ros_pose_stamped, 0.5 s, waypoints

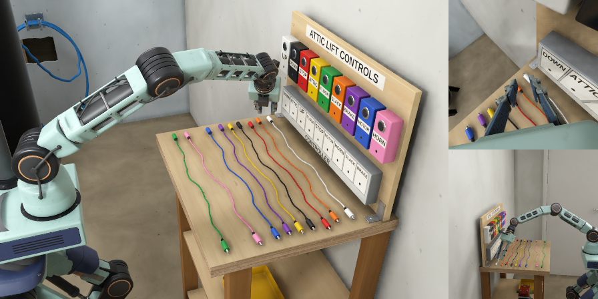R 737 241 65, 30 54 -79, 87 -49 0, 32. Base. Camera 159 -1032 823, 27 79 -55, 95 -32 0
pose: {position: {x: 0.7375, y: 0.2411, z: 0.0651}, orientation: {x: -0.816, y: -0.478, z: -0.279, w: 0.165}}
gripper: {position: 0.0316}
base: {forward: 0.0000, left: 0.0000, turn_left: 0.000}

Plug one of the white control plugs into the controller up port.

pose: {position: {x: 0.7587, y: 0.2471, z: 0.0466}, orientation: {x: -0.807, y: -0.490, z: -0.281, w: 0.172}}
base: {forward: 0.0002, left: 0.0002, turn_left: 0.000}
